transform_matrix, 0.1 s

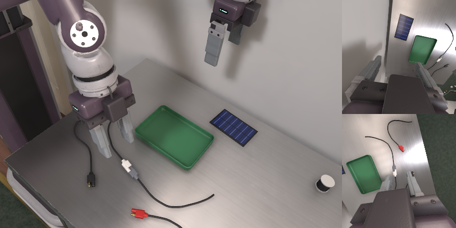R 480 -80 982, 27 -6 -96, -15 -99 1, 42. L 525 218 1059, 0 0 -100, 0 -100 0, 94. Camera 723 -283 1427, -35 55 -76, 79 60 7
right matrix: 0.951 -0.154 0.268 0.480 -0.144 -0.988 -0.056 -0.080 0.273 0.015 -0.962 0.982; gripper: 0.042
left matrix: 1.000 -0.001 -0.003 0.525 -0.001 -1.000 0.000 0.218 -0.003 0.000 -1.000 1.059; gripper: 0.094

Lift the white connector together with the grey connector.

right matrix: 0.922 -0.189 0.339 0.474 -0.175 -0.982 -0.071 -0.055 0.347 0.006 -0.938 0.947
left matrix: 1.000 -0.001 -0.001 0.525 -0.001 -1.000 0.000 0.218 -0.001 0.000 -1.000 1.059
